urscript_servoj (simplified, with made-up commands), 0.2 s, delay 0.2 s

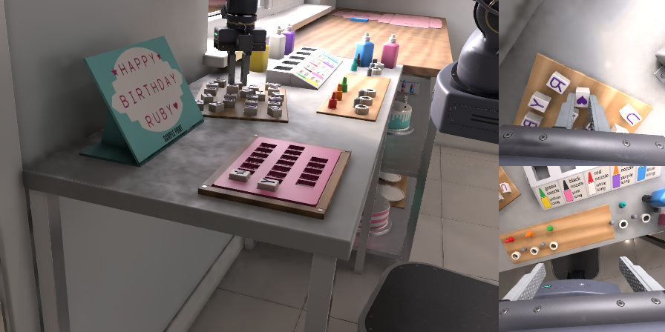R joints -27 13 4 105 -19 73 38, 365 -96 269, 0 0 -100, 0 -100 0, 110. L joints 1 60 5 68 -30 56 -23, 600 176 26, 0 0 -100, -68 -73 0, 19. Torso joints 491. Camera 16 1236 322, 42 -82 -39, -88 -48 6
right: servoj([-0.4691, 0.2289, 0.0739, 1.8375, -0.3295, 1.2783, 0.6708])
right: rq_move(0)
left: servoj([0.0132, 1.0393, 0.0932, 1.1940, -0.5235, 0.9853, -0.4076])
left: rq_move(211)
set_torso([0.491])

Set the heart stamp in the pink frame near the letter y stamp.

left: servoj([0.0061, 1.0106, 0.0981, 1.1947, -0.5154, 1.0155, -0.4124])
left: rq_move(225)
